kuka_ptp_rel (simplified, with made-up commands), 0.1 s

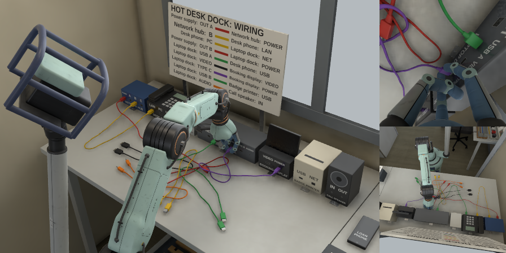R joints -14 27 68 -9 61 17, 630 127 43, 21 -4 -98, 98 1 21, 19, tips 0 28 102, 10 5 147, -13 3 148. Torso joints 41. Base. Camera -501 -759 1179, 59 56 -58, 65 -76 -7

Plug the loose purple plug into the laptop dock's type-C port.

PTP_REL {A1 -0.21, A2 -0.11, A3 0.19, A4 -0.49, A5 -0.12, A6 1.24}
GRIP(15.6)
